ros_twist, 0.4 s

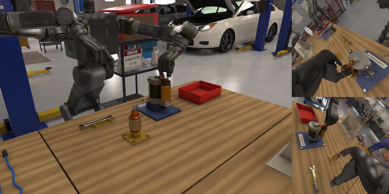R 402 -246 1082, 0 0 -100, 86 50 0, 94, tips 15 -8 124, 24 101 126, 7 102 125, -10 40 66, -21 39 59. L 531 39 1010, -1 0 -100, 32 95 0, 10, tips 15 -29 124, 15 -65 125, 7 -43 74, -10 -40 66, -22 -39 60. Base. Camera 1147 -740 1312, -64 66 -39, 72 69 -2

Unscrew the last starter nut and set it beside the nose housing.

right_twist: {linear: {x: 0.000, y: 0.000, z: 0.000}, angular: {x: 0.00, y: 0.00, z: 0.00}}
right_gripper: {position: 0.095}
right_thumb: {thumb_x: 0.000, thumb_y: 0.000, thumb_z: 0.000}
right_index: {index_x: 0.000, index_y: 0.000, index_z: 0.000}
right_middle: {middle_x: 0.000, middle_y: 0.000, middle_z: 0.000}
right_ring: {ring_x: 0.000, ring_y: 0.000, ring_z: 0.000}
right_little: {little_x: 0.000, little_y: 0.000, little_z: 0.000}
left_twist: {linear: {x: -0.001, y: -0.001, z: -0.018}, angular: {x: 0.00, y: 0.00, z: 0.00}}
left_gripper: {position: 0.003}
left_thumb: {thumb_x: 0.000, thumb_y: -0.015, thumb_z: 0.000}
left_index: {index_x: 0.004, index_y: 0.013, index_z: 0.000}
left_middle: {middle_x: 0.000, middle_y: 0.000, middle_z: 0.000}
left_ring: {ring_x: 0.000, ring_y: 0.000, ring_z: 0.000}
left_little: {little_x: 0.000, little_y: 0.000, little_z: 0.000}
cmd_vel: {linear: {x: 0.000, y: 0.000}, angular: {z: 0.000}}
